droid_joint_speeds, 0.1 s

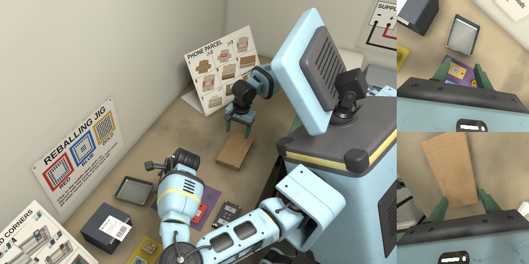R joints 122 14 -93 95 94 -85 -28, 474 3 82, -2 5 -100, 95 33 0, 72. L joints 123 83 -93 131 61 -78 90, 472 407 114, 49 17 -85, 58 -79 17, 54. Torso joints 378. Base. Camera -82 732 1017, 51 -47 -72, -67 -74 0

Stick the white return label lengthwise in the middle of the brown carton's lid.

[0.00, 0.00, 0.00, 0.00, 0.00, 0.00, 0.00, 0.18, -0.13, 0.62, 0.06, 0.10, -0.28, 0.46, 0.89, 0.50, 0.000, 0.000, 0.000, 0.00]
